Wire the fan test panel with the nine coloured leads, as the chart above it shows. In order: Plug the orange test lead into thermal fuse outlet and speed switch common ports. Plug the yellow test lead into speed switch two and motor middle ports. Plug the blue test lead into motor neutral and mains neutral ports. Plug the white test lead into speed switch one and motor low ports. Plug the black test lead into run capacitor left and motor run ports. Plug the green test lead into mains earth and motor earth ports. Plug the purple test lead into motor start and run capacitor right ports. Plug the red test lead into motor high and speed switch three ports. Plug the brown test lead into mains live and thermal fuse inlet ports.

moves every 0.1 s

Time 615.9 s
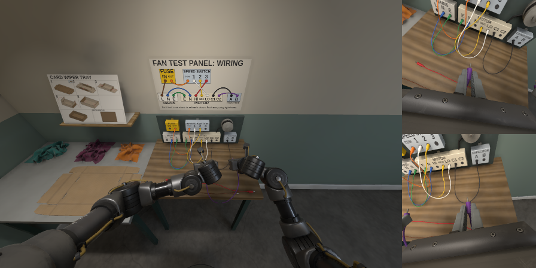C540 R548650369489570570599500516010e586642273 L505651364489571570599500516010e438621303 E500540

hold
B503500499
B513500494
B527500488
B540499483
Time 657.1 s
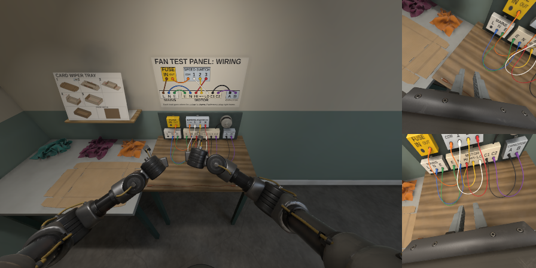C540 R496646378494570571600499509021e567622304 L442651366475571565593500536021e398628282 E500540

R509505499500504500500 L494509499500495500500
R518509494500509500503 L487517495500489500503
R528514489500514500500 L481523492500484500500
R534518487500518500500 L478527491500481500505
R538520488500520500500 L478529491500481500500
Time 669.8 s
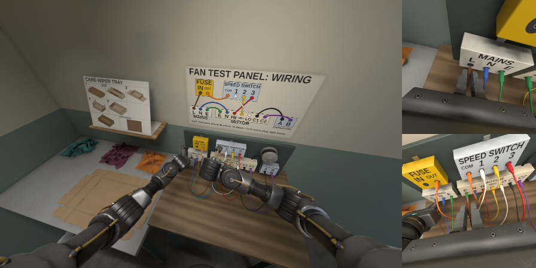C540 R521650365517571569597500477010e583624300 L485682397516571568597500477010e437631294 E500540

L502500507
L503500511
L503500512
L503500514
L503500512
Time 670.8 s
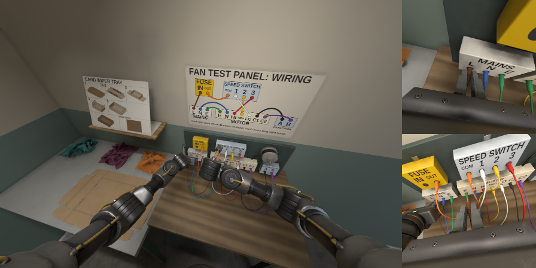C540 R521650365517571569597500477010e583624300 L485682399516571568597500477010e438629295 E500540

L500499499
hold
hold
L500499499500500500511
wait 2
L500500499
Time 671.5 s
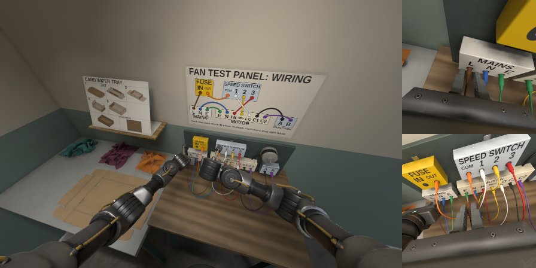C540 R521650365517571569597500477010e583624300 L485682398516571568597500477021e438629295 E500540

L499497497
L498492493
L496483485
L495471477e482513481
L493462472e482514479
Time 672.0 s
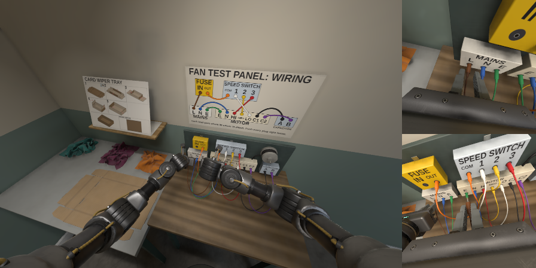C540 R521650365517571569597500477010e583624300 L484675392516571568597500477021e432633290 E500540

L491457470e484512480
R495500502 L486457472500499500500e487511481
R485500506 L477460477500498500500e493510481
R471500511 L465468485500496500500e497510482
R457500515 L452479496500494500500e497507486
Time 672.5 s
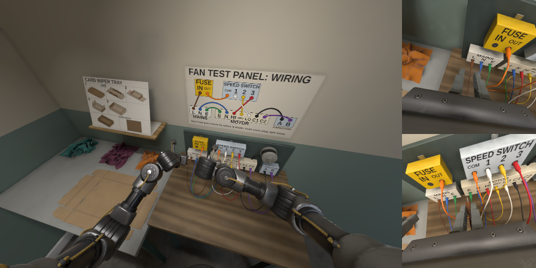C540 R514650368517571569597500477010e576623303 L473654379514571569598500480021e426639280 E500540

R451501518 L446490505500493500500e495504492
R452501521500499501500 L444496511500493500500e491501496
R462503525 L451500512500494500500e489499499
R475505530 L463499510500495500500e490498501
R489506533 L477499506500496501500e493498501
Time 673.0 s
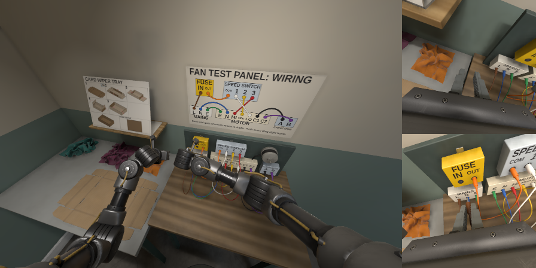C540 R494652380516571568597500477010e554616308 L448651383507570571600499491021e423639277 E500540

R501506532 Le496499500
R506504525
R505502514501500500500
R502500505
hold
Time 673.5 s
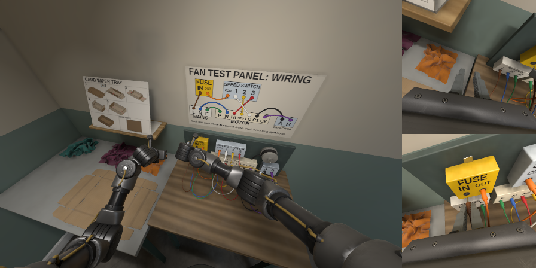C540 R494654391516571569597500477010e549611310 L445651384505571571600500493021e422639277 E500540

hold
hold
R501501503 L500500500
R502501506
R502500507
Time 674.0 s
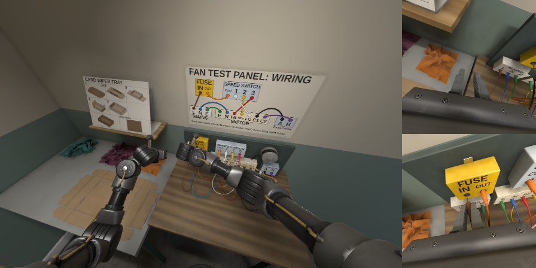C540 R494654392516571569597500477010e549611310 L445651384505570571600500493021e422639277 E500540

R501500506
R502500506
R502500506
R501500506
hold
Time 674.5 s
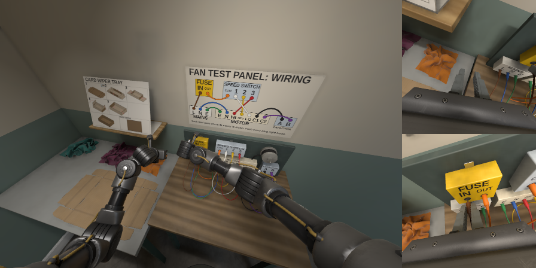C540 R495654395516571569597500477010e548610311 L445651384505570571600500493021e422639278 E500540

hold
hold
R501500506
R502500509
R503501512
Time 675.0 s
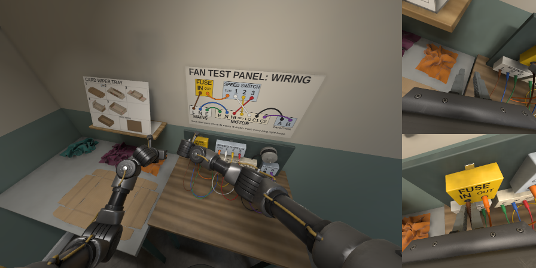C540 R495654396516571568597500477010e547609312 L445651384505570571600500493021e422639278 E500540

R504501514
R503501513
hold
R502501507
R501501503
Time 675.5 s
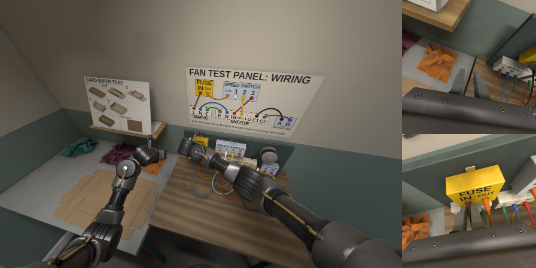C540 R495654398516572568597499477010e546608313 L445651384505570571600500493021e422639278 E500540

R500501501
R500501499
R500501499
hold
R500500499
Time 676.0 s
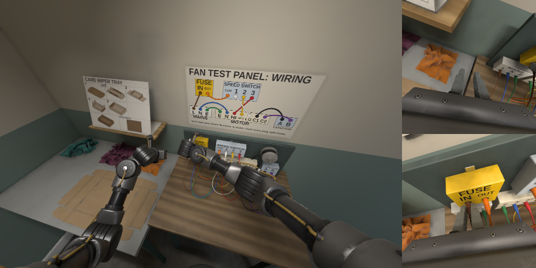C540 R495654397516570569597500477010e548609311 L445651384505570571600500493021e422639277 E500540

hold
R500500499500500500511
hold
hold
hold
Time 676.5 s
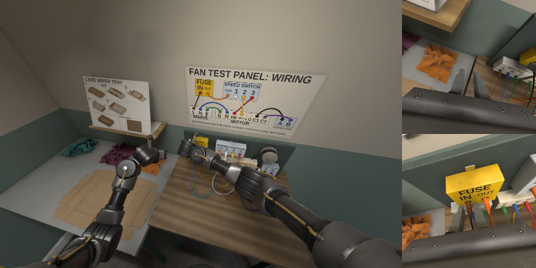C540 R495654396516570569597500477021e548609311 L445651384505570571600500493021e422639277 E500540

R500499499
R499494494
R498488487
R496486472
R496487457
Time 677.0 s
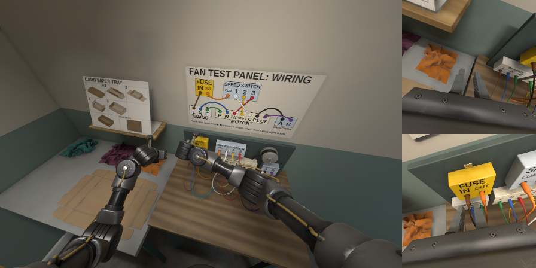C540 R494649387516570569597500477021e551611310 L445651384505571571600500493021e422639277 E500540

R496491447499500500500
R497494446
R497497454
R498498466
R499499482
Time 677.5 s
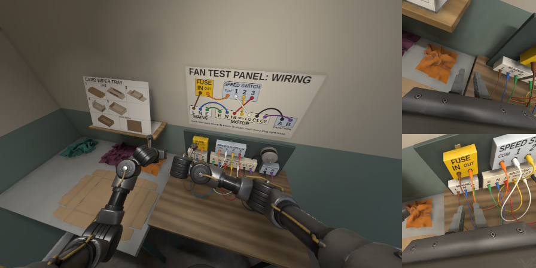C540 R493646365516571569597500478021e558619306 L445651384505570571600500493021e422639277 E500540

R499500494
hold
hold
hold
hold
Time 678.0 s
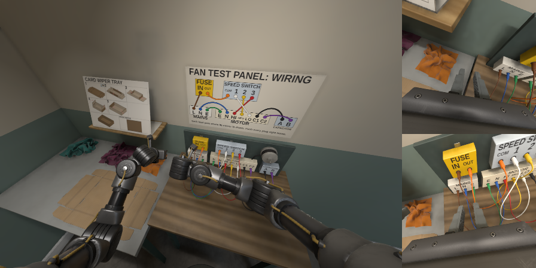C540 R492646364516571569597500477021e558619305 L445651384505570571600500493021e422639277 E500540

hold
hold
hold
hold
hold
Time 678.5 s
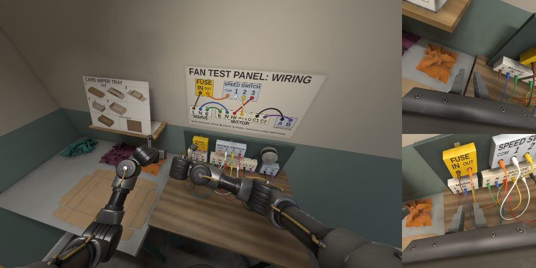C540 R492646364516571569597500477021e558619305 L445651384505570571600500493021e422639277 E500540

done
